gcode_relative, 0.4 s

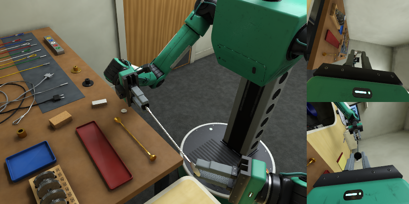R 626 30 210, 13 99 0, 8 -1 100, 22. L 651 282 210, 55 -84 0, 1 1 100, 23. Camera 917 463 651, -46 -62 -64, -80 60 1

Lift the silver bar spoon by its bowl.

T1 G91 G1 X0.8 Y2.6 Z0.1 A0.0 B0.0 C0.0 S0.0
T2 G91 G1 X0.0 Y0.0 Z0.0 A0.0 B0.0 C0.0 S0.3
